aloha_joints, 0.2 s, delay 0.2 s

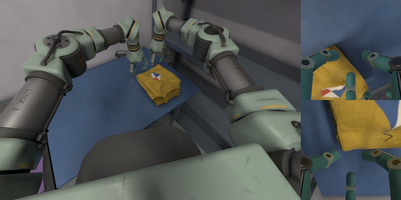R joints 93 14 -99 39 -110 95 91, 701 -173 116, 12 5 -99, 9 99 6, 44, tips 0 -30 146, 26 15 146, -26 15 147. L joints 95 -4 -103 48 -109 90 50, 642 -47 115, 16 -4 -99, 90 41 12, 44, tips 0 30 147, 26 -15 147, -26 -15 147. Torso joints 327. Base. Head -12 54. Camera 99 -16 551, 56 -12 -82, -20 -98 0
[1.661, -0.075, -1.803, 0.836, -1.907, 1.572, 0.865, 0.31, 0.000, 0.030, 0.147, 0.026, -0.015, 0.147, -0.026, -0.015, 0.147, 1.622, 0.240, -1.731, 0.682, -1.926, 1.654, 1.597, 0.31, 0.000, -0.030, 0.146, 0.026, 0.015, 0.146, -0.026, 0.015, 0.147, 0.327, 0.000, 0.000, 0.000, -0.202, 0.950]

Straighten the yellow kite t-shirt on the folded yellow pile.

[1.669, -0.075, -1.807, 0.842, -1.910, 1.576, 0.869, 0.31, 0.000, 0.030, 0.147, 0.026, -0.015, 0.147, -0.026, -0.015, 0.147, 1.629, 0.244, -1.730, 0.691, -1.926, 1.657, 1.601, 0.31, 0.000, -0.030, 0.146, 0.026, 0.014, 0.146, -0.026, 0.015, 0.147, 0.327, 0.000, 0.000, 0.000, -0.204, 0.950]
